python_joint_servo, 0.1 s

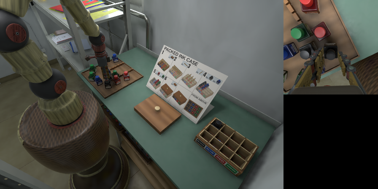R joints -48 -8 42 119 0 27 55, 270 263 86, 0 0 -100, -12 -99 0, 38. Torso joints 259. Base. Camera 231 -543 715, 23 66 -72, 94 -35 -2
arm.servo_j([-0.833, -0.139, 0.728, 2.081, -0.006, 0.471, 0.959])
arm.gripper.move(0.038)
torso.move(0.259)
base.move(0.000, 0.000, 0.000)

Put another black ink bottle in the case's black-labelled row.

arm.servo_j([-0.833, -0.128, 0.739, 2.078, -0.006, 0.454, 0.960])
arm.gripper.move(0.015)
